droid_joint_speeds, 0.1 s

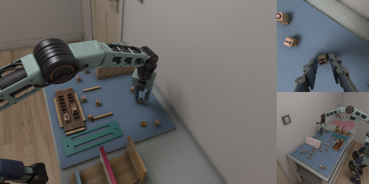R joints -3 64 14 52 -9 59 -36, 716 130 50, 9 10 -99, 75 -66 0, 31. Torso joints 335. Base. Camera 351 -426 781, 37 59 -72, 90 -42 11

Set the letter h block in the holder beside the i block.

[0.00, -0.01, 0.00, 0.02, 0.00, -0.01, 0.00, 0.92, 0.000, 0.000, 0.000, 0.00]
